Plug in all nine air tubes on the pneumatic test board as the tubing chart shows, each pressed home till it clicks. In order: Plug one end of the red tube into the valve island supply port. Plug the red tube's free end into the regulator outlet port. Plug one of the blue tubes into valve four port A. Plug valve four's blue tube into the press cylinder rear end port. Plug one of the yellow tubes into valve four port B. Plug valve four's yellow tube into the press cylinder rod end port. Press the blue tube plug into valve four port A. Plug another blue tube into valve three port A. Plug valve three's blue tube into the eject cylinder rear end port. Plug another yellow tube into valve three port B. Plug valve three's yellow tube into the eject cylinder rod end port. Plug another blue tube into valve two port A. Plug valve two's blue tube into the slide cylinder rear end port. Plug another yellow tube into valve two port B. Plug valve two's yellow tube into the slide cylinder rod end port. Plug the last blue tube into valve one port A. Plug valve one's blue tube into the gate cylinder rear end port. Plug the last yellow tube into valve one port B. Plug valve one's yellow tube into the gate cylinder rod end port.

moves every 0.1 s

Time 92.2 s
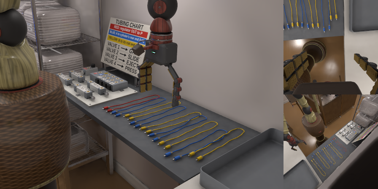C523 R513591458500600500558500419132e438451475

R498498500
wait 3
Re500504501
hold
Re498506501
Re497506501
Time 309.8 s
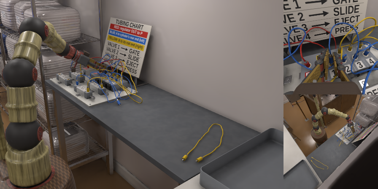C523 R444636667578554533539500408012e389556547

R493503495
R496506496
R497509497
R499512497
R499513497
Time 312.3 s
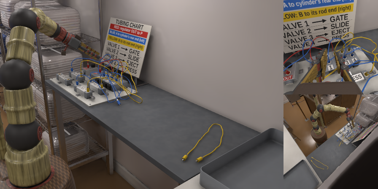C523 R434609658574559532540500408024e387547534

R500448475498493505500
R506455468498488505500
R513468463497484504500
R516483463497482504500
R518494465497481504500
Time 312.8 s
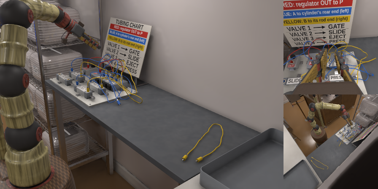C523 R439594642560566546561500421024e390537509

R519499466497481504500
R519501466497480503500
R519502466497480503500
R519501466497481502500
R519500467497481502500
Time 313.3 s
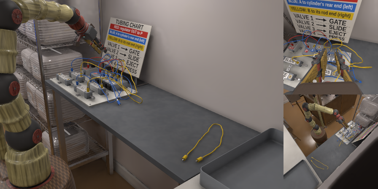C523 R448595626539570560584500446024e389534488

R519501468496481502500
R519501468496481501500
R519501468496481501500
R519502467496481501500
R519501467496480501500
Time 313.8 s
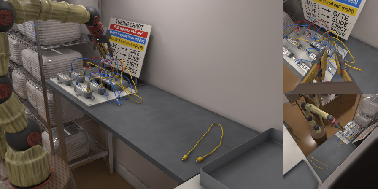C523 R458596610516575564597500476024e385533482

R519502467496480501500
R518502468496480500500
R518502468496480500500
R518504468496480500500
R518506468496480500500
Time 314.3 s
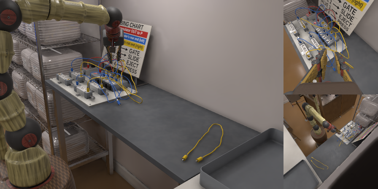C523 R467598594494579562599500511024e389533488

R516514471495480499500
R513523475495480499500
R508536484495483499500
R504546492496486499500
R499552499497489499500
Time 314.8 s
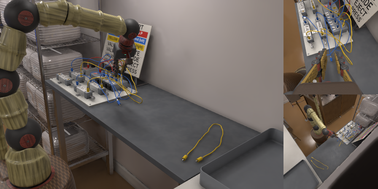C523 R472614586478583552592500539024e400535495

R496552503498492499500
R495550505499493499500
R495546505499494499500
R496537504499496499500
R497527503499497499500
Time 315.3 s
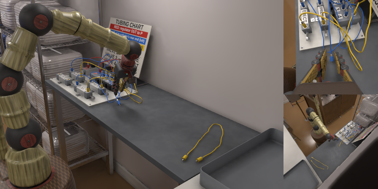C523 R471637589474584548587500548024e409539501

R499513501
hold
hold
hold
hold
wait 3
